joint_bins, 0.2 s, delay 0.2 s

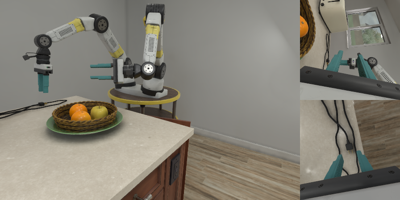R joints -22 41 -36 81 17 58 167, 704 -181 1001, 11 0 -99, -2 -100 0, 40. L joints 13 24 -16 124 101 81 98, 626 155 1128, 66 -75 -3, -23 -24 94, 42. Camera 1217 894 1258, -79 -54 -28, -57 82 3

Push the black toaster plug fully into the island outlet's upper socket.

128 128 128 128 128 128 128 93 128 128 128 128 128 128 129 90
